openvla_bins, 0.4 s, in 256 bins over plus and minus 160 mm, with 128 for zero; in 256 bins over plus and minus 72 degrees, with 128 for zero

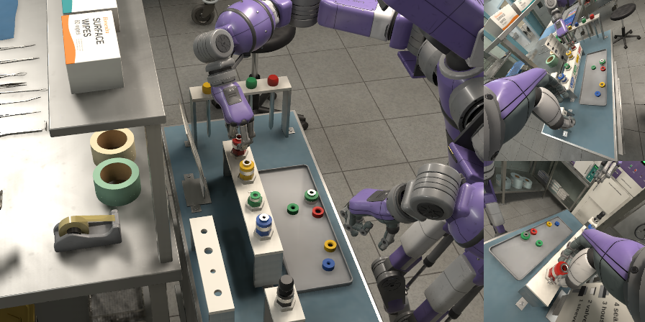R -5 -52 1693, -2 73 68, 46 61 -65, 26, tips 14 24 125, 24 64 126, 6 66 125, -10 42 56. L 231 134 1327, -1 74 68, 73 47 -50, 40, tips 16 -19 125, 24 -75 126, 6 -74 126, -10 -40 66. Base. Camera 1268, 1 -74 -68

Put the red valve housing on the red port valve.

128 130 130 128 128 128 30 128 128 128 128 128 128 128 128 128 128 128 128 128 128 128 128 128 128 107 128 128 128 128 128 128 128 128 128 128 128 128 128 128 128
